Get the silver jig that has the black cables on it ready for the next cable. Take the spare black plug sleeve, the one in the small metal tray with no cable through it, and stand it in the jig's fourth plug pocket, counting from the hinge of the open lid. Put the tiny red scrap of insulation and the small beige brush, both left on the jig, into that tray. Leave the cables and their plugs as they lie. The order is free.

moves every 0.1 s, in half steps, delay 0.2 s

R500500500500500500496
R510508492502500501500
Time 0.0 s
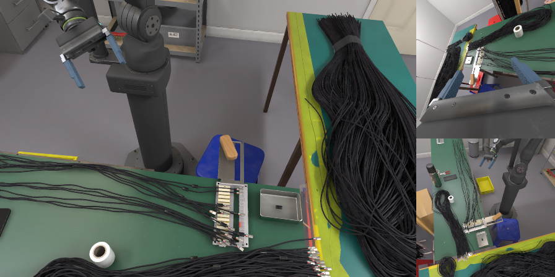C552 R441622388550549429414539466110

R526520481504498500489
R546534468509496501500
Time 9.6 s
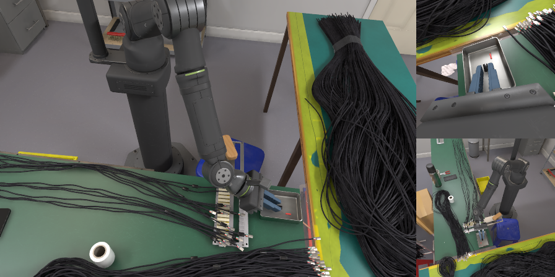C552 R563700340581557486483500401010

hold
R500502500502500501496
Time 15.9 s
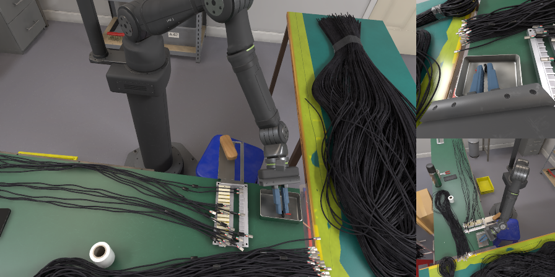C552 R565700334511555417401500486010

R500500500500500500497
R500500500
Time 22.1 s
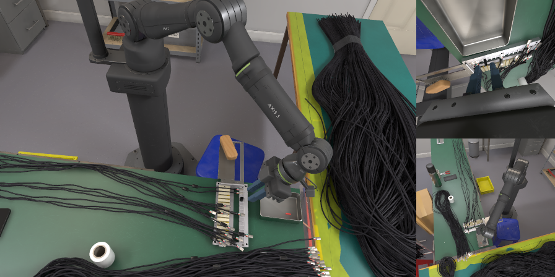C552 R542690344447584495499493400025

R488498537482454522500
R486498536484452521503
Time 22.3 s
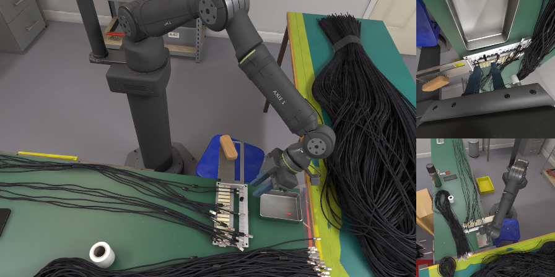C552 R543687348443580479515486402028

R487498539487450520500
R484500540488448519503
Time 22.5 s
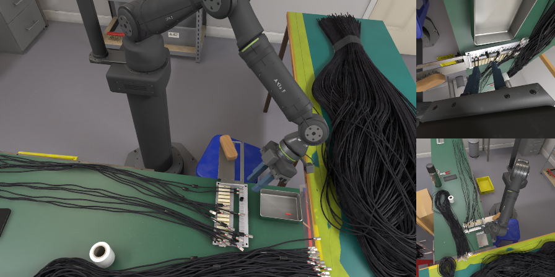C552 R542687350442575468529482406031

R484500540491446518500
R484500540494444517504
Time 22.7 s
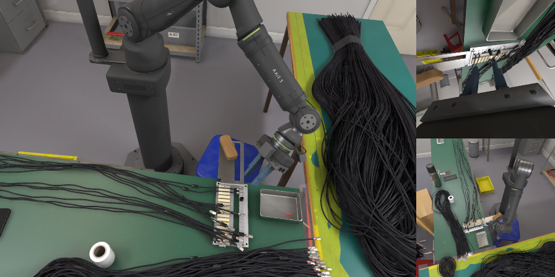C552 R540687356446568451551481416034

R486500541498444515500
R484500544500444514503
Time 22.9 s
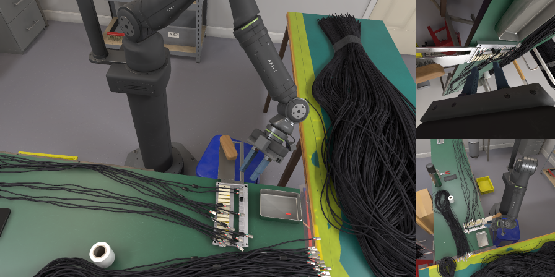C552 R539687359450564442564482426038

R481500545504442512500
R482500543508444510504
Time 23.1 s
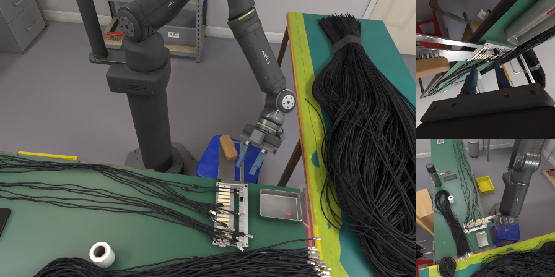C552 R537687363460562432579486441041

R483498546511444509500
R483500546512444507504
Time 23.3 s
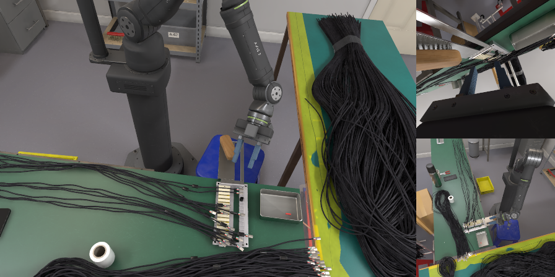C552 R535687368473562426591490459045

R479500548515444507500
R480500551517446506503
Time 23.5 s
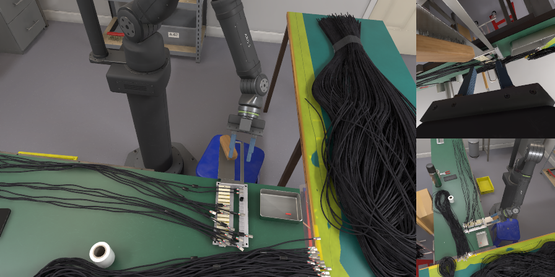C552 R534687373486564424597495478049

R482500548517450506500
R481500545517454506500
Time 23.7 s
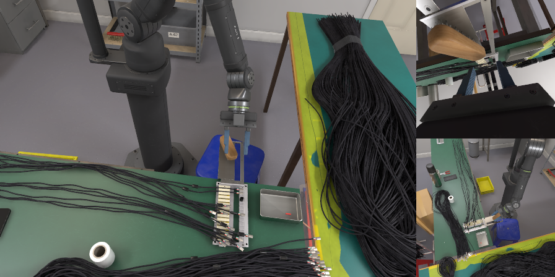C552 R531687378500568426600498498052

R486500536514466504500
R491500525510478504500
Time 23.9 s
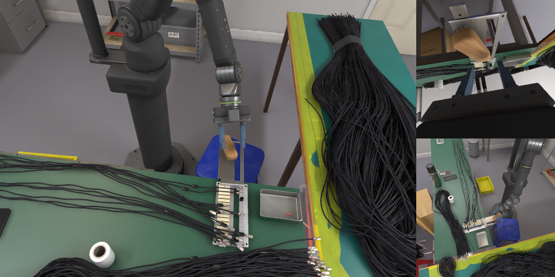C552 R529687383512572432599500517052

hold
R499500502502496501503
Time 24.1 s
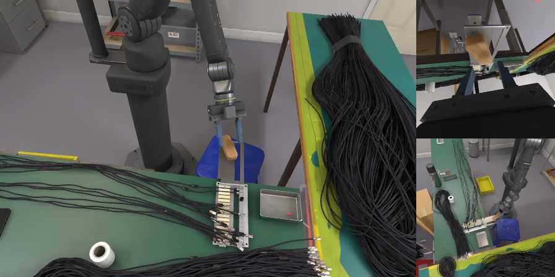C552 R528687387518576437596500527052

R500500500
hold
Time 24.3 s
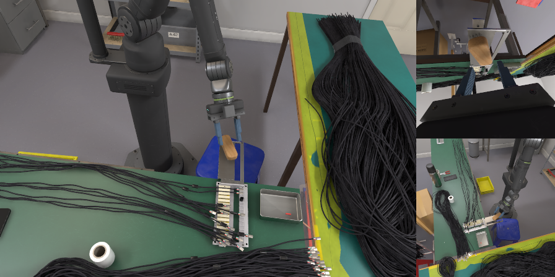C552 R528687388519577439595500530052

hold
hold
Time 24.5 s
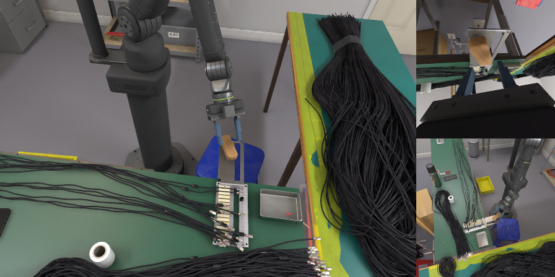C552 R528687388520577439595500531054

hold
R500522500500502500496
R501542498500502500495
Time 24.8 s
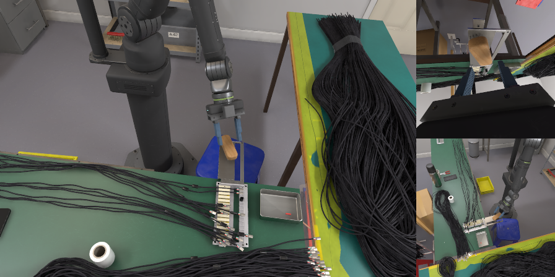C552 R528687388519577439595500531055

R501548498
R498538499
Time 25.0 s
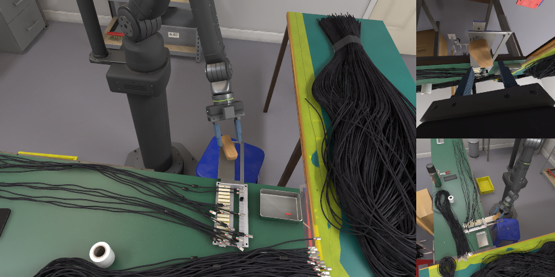C552 R528690388519577439595500530054

R500524500
hold
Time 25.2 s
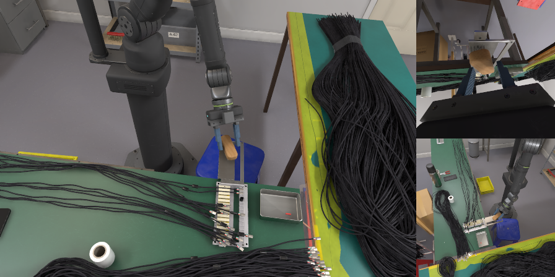C552 R528694388519577439595500530050

R500500500
R500500500500500500493
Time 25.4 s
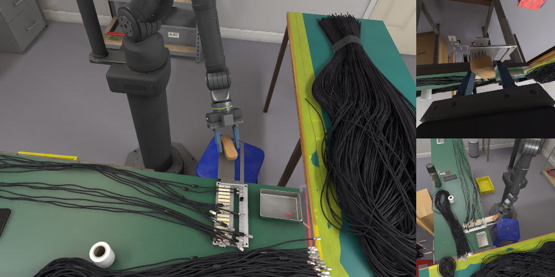C552 R528696388519577439595500530050

R500500500
hold
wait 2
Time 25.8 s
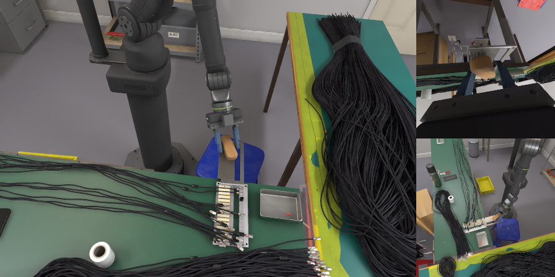C552 R528696388519577439595500530050

R500500500500500500493
hold
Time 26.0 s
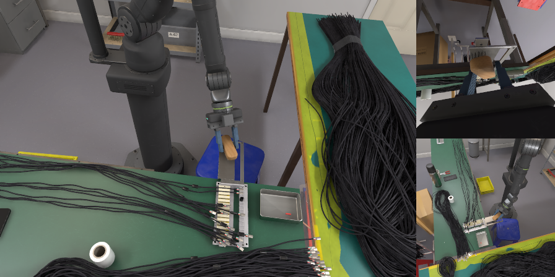C552 R528696388519577439595500530043

R500500500500500500493
hold
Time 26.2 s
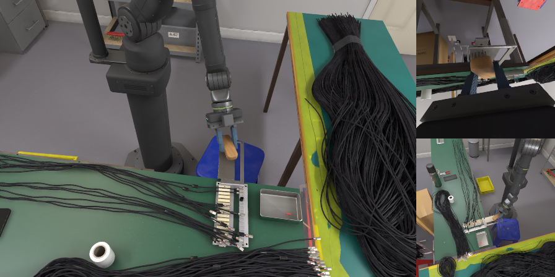C552 R528696388519577439595500530036

hold
hold
hold
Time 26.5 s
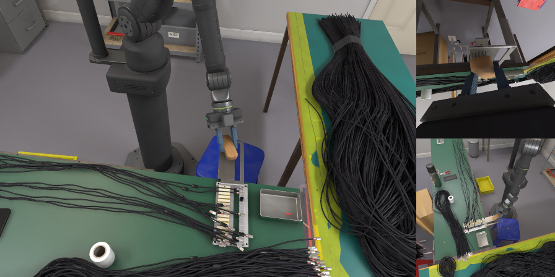C552 R528696388519577439595500530036

R500476500499496497500
R503452495499490497500
R520448475504482500500
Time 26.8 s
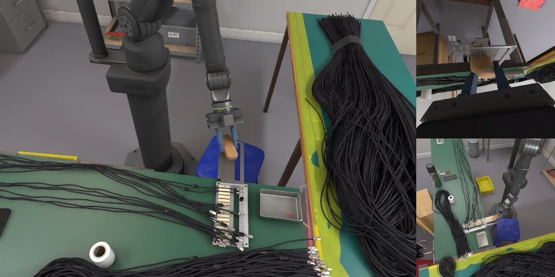C552 R528696388519577439595500530036

R540460452508472505500
R551474438510466506500
